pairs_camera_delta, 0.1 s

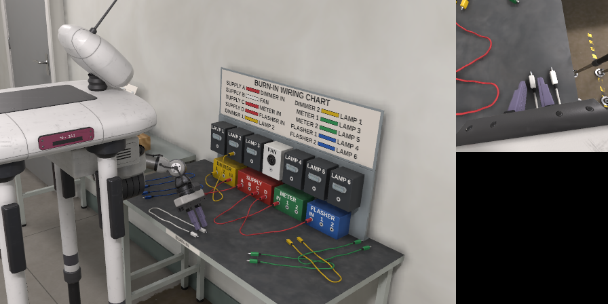R -99 264 1841, 39 92 -7, -66 23 -71, 24. Camera 922, 4 -93 -35

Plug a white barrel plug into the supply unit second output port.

position x=+0 y=+0 z=+0 rotation rx=+0.0 ry=+0.0 rz=+0.1 grip=-24
